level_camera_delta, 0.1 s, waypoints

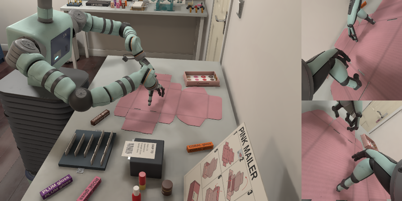R 32 699 1036, 1 100 0, 58 -1 82, 81, tips 13 -11 103, 18 89 104, 3 89 105. L -9 677 1191, 0 100 3, -86 -2 50, 29, tips 13 -11 90, 13 -68 92, 5 -37 63. Base. Camera 726, 1 56 83, 100 -1 0

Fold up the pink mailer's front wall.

R497502507500500500500t500500500i500500499m500500500 L461500470495492494501t500500500i500499500m501500499 B500501500
